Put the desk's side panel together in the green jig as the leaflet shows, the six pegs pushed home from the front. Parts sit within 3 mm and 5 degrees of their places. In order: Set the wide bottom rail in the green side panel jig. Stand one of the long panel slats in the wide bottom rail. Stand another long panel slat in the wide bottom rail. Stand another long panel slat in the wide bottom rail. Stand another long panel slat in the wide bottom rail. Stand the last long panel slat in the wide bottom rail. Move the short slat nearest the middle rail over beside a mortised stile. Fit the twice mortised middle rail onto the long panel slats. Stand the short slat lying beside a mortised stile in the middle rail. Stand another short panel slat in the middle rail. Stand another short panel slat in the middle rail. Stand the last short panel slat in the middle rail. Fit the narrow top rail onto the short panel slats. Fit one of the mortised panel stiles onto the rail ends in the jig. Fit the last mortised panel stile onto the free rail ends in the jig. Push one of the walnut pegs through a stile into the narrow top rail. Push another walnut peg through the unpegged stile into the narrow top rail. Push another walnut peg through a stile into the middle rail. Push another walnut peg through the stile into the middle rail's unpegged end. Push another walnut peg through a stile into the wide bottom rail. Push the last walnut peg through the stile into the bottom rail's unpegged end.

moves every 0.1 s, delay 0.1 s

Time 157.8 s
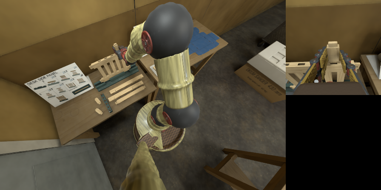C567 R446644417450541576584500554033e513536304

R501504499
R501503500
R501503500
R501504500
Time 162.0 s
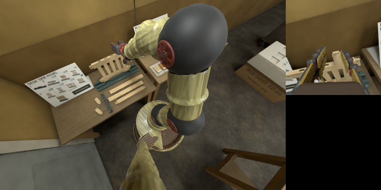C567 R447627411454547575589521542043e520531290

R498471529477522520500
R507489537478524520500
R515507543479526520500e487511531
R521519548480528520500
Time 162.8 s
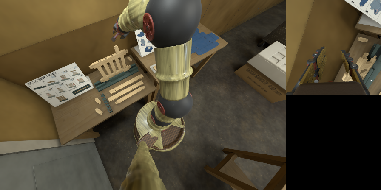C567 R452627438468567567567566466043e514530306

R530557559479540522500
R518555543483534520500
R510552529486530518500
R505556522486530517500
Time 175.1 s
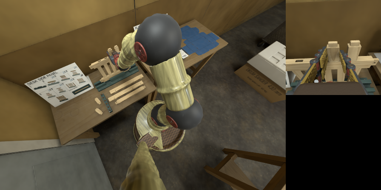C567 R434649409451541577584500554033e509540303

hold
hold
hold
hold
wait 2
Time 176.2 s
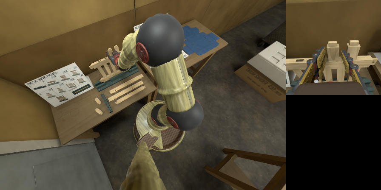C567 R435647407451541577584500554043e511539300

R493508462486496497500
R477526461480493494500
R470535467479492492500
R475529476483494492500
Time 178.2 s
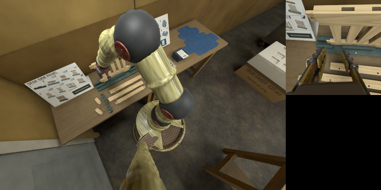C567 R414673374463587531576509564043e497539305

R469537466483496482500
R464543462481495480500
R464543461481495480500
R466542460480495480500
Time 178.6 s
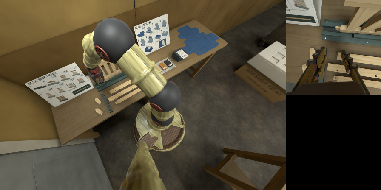C567 R402687362483598510574506567043e478548312

R467541461480495480500
R467539463482496481500
R471537467485497483500
R478533473488499486500
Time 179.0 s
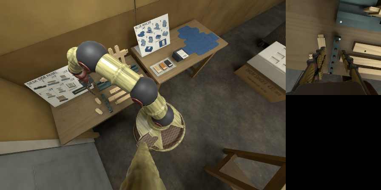C567 R390702348510599486571503570043e452571319

R486528481492501490500
R493521490496501495500
R498514496
Re487503507
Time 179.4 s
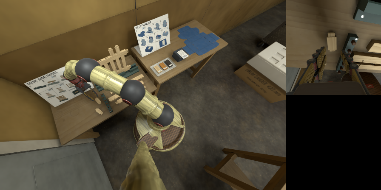C567 R382717337530591472570499571043e439591321

Re489499506
Re489497505
Re489498505
Re489498506
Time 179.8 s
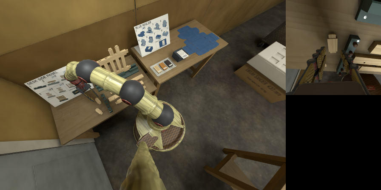C567 R381719337529591472571500571043e438593321

Re489498505
Re489498505
Re489498505
Re489498506
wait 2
R502507498
R503516497499500500500
R504524496
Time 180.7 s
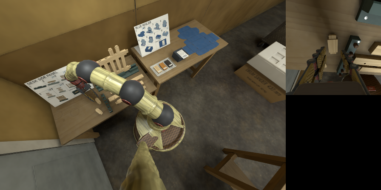C567 R381721337529591472571500571043e438593321

R502524497
R503520498
R502513499
hold
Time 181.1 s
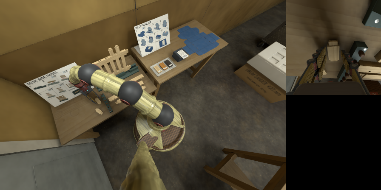C567 R382731336529591471571500571043e436600322

hold
R501500500500500500481
hold
hold
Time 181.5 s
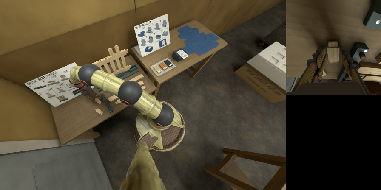C567 R381731336529591471571500571043e435601322

hold
hold
hold
hold
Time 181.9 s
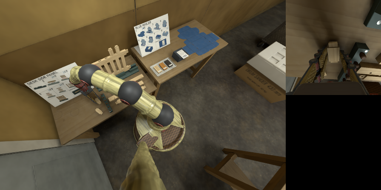C567 R381731336529591470570501571034e436601323

hold
hold
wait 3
R503489500501500500500
R505476501501500501500
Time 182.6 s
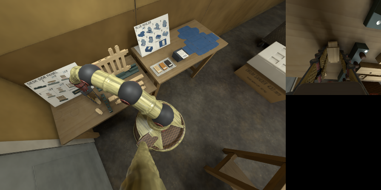C567 R381731336529591471571501571033e436601323

R507459504503500505500
R513449507505500508500
R517443511508500512500
R520444513510501513500
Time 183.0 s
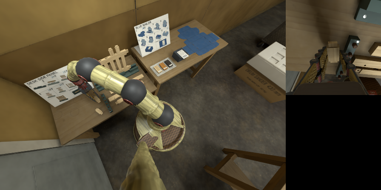C567 R384718337523594475571502571033e443585320

R522444515512502514500
R523443516514503514500
R524441517514503515500
R525440517514502515500
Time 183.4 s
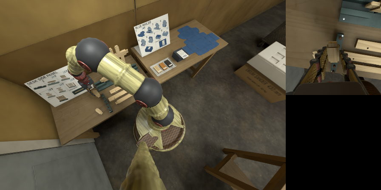C567 R392695344502600491572505569033e463558313

R525440520515502516500
R526441521516503517500
R526442525516504519500e559468473
R527445530517504520500e557475475
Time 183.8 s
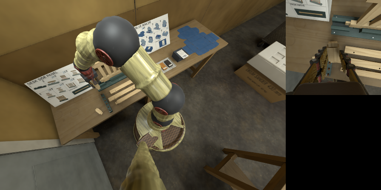C567 R402671352477597512573508568033e489539302

R523456531516504518500e544485480
R517472527513504513500e527495488
R511483524510504510500
R510486524510504509500
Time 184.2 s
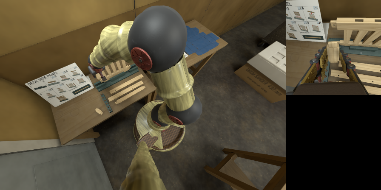C567 R410654364455583534574513566033e507532293

R511485523510504509500
R512485521509503509500
R511486520509503508500
R509489521508504506500
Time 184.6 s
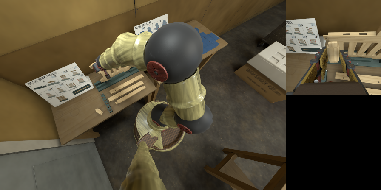C567 R414649373447571546575514564033e516537288

R508489521508504506500
R508489521509504506500
R509489520509503506500
R509488519508504505500
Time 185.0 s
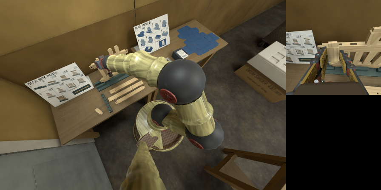C567 R416645381444561556577513562033e524554281

R508486519508504503500e507526495
R507486519508504501500e501513499
R506485519508504500500e497504502
R507485519508505500500e497503503
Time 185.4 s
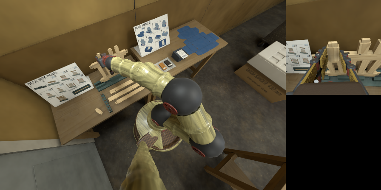C567 R418640389444551565579510560033e527564278

R507485521509505499500e494502505
R509488525510505498500e492502508
R507495521509504499500e491503509
R504505511e493504507
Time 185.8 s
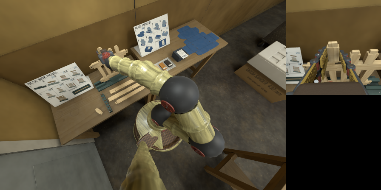C567 R421635398449544574583502556033e526565280

R502506502e497504504
R502502499e498501502
hold
hold
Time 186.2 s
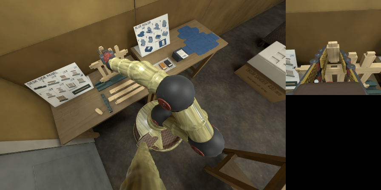C567 R422637401451540577584499554033e524566281

hold
hold
R502501500
R502503500
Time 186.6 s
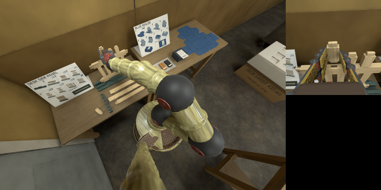C567 R422638401451541577584499554033e524566282

R501505500
R501505500
R501505500
R502504501
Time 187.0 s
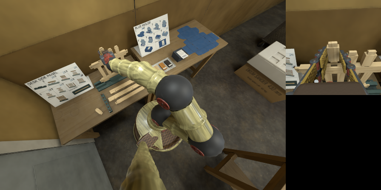C567 R421640401451541577584499554033e523567282

R502504501
R502504500
R502504500500500501500
R502504500
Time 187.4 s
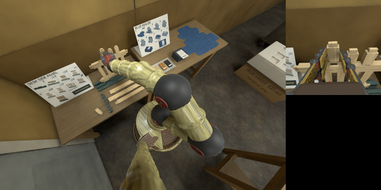C567 R422642401451541577584499554033e523567283

R501504500
R501504500
R501504500
R502504500
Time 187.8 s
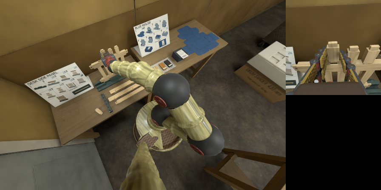C567 R421645401450540577584500554033e522567284

R502504500
R502504500
R502504500
R502504500
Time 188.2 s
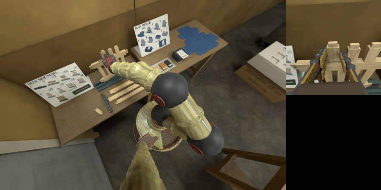C567 R421647401450540577584500554033e521567285

R502505500
R502504500
hold
hold
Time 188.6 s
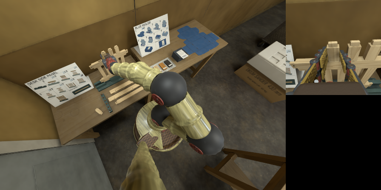C567 R421649402450540577584500554033e520567286

R501500500
R501499500
hold
hold
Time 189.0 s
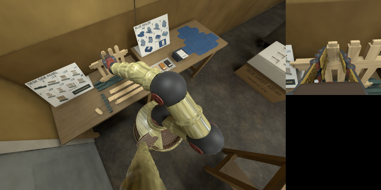C567 R421649402450540577584500554033e520567286

R502499499499500500510
hold
hold
hold
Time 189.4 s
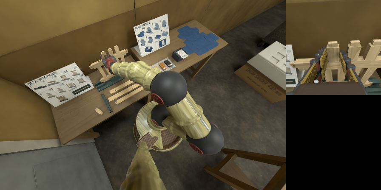C567 R421649401450541577584501554033e520567286

hold
hold
R503496498
R507492492
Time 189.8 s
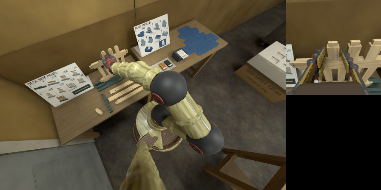C567 R421649401450541576584501554043e520566286

R509488484501501499500
R509488473501504496500
R505497465499507491500
R496513464496507485500
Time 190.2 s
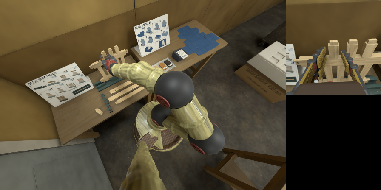C567 R424646395453541578585498553043e523561283

R487527465493506480500
R482535464490504478500e458485516
R481536461488502478500
R482536457486501478500
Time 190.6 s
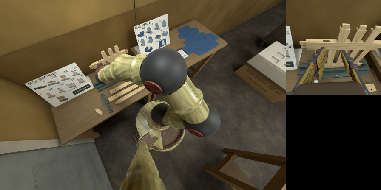C567 R420654380471557577586481546043e511548288

R481537455484499478500
R478540454482498478500
R477541453481498479500
R478541453479497479500
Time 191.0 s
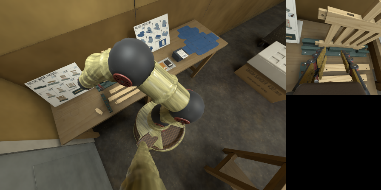C567 R412669362492577563578465552043e491545292

R479541453478496481500
R478540452476496483500
R478540452475496485500
R478540452474495486500
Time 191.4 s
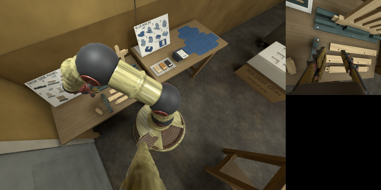C567 R405684346511590542566462564043e469552296

R479540452473496488500
R479539453473497491500
R479536456474498494500
R483533462477500496500
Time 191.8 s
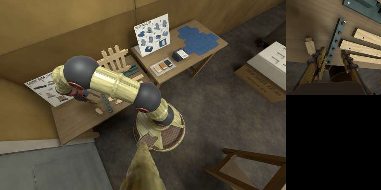C567 R395702324530595505555478580043e451567300

R487530470481502498500
R492526480487502500500
R497520490493501501500
R500513496497501501500
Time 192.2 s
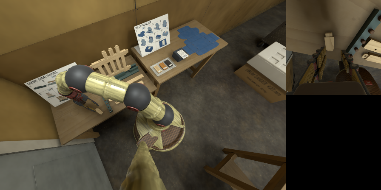C567 R389715311535592481555497583043e441581304

hold
hold
hold
hold
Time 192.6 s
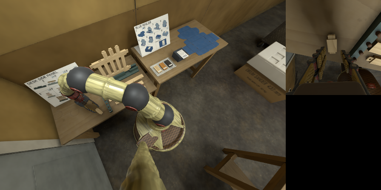C567 R388719310534591478556499583043e440584305

R501499499
hold
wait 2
R502506498
R504515497499499500500
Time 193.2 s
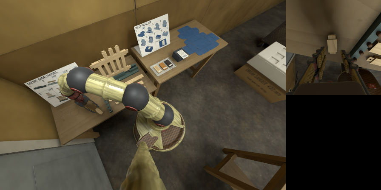C567 R388719310534591478556499583043e440584305

R504523496
R503523497
R503519498500500501500
R502512499
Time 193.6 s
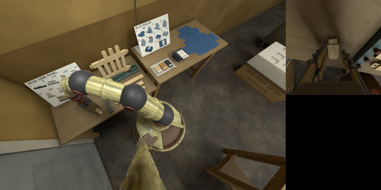C567 R389729308535591477555500583043e437590305

R501505500
hold
hold
R501500500500500500481
hold
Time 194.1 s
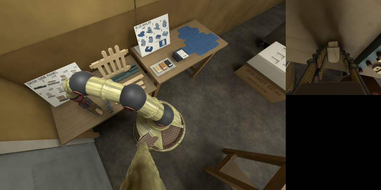C567 R389731308534591477555501583043e436592305

hold
hold
hold
hold
hold
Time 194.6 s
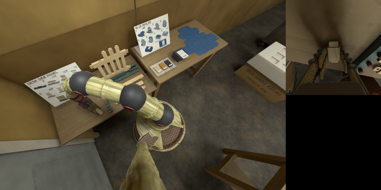C567 R388731308533591477555501583035e436592305

hold
hold
hold
R503489501
R504476503501500501500
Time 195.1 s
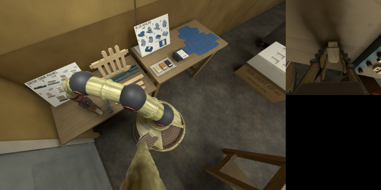C567 R389731308533591477555501583033e436592305

R506460510502501505500
R511450518504501508500
R515445528506503511500
R518445535508505513500
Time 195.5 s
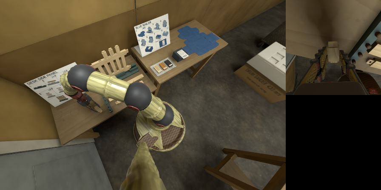C567 R392718312527594479556502583033e445578305

R519447538509507514500
R519448539510508514500
R519447539512508514500
R518447540513509515500
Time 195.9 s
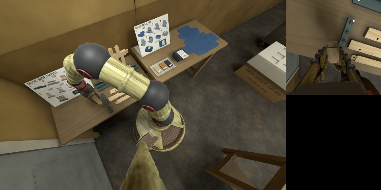C567 R397699325508599488562504578033e465556305

R516447541514509517500
R513448543515508519500
R508450546517507523500
R504452546519507526500
